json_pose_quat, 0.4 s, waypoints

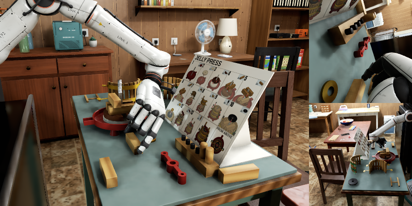R 518 -255 44, -59 6 -81, -10 -99 0, 83, tips 21 -5 176, 21 138 178, 9 62 106, -14 57 94, -30 56 84. Base. Camera 225 -959 414, 44 84 -31, 89 -46 0
{"arm": {"position": [0.518, -0.255, 0.044], "rotation": [0.017, -0.950, 0.048, 0.309], "gripper": 0.083, "thumb": [0.021, -0.005, 0.176], "index": [0.021, 0.138, 0.178], "middle": [0.009, 0.062, 0.106], "ring": [-0.014, 0.057, 0.094], "little": [-0.030, 0.056, 0.084]}, "base": [0.000, 0.000, 0.000]}

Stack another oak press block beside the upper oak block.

{"arm": {"gripper": 0.069, "thumb": [0.021, 0.005, 0.177], "index": [0.021, 0.128, 0.178], "ring": [-0.014, 0.057, 0.093], "little": [-0.030, 0.055, 0.084]}}
